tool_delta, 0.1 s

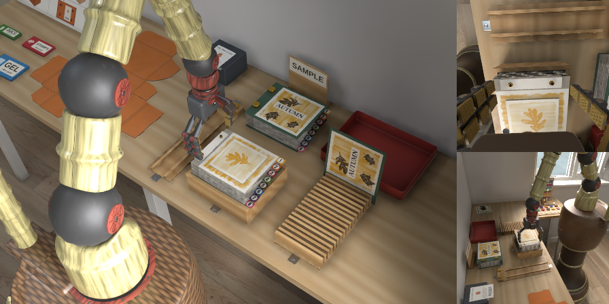R -131 1155 1071, 1 100 0, 63 -1 78, 127. Base. Camera 2075, -6 75 66, 100 8 0

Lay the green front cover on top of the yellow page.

R473512457500500500461
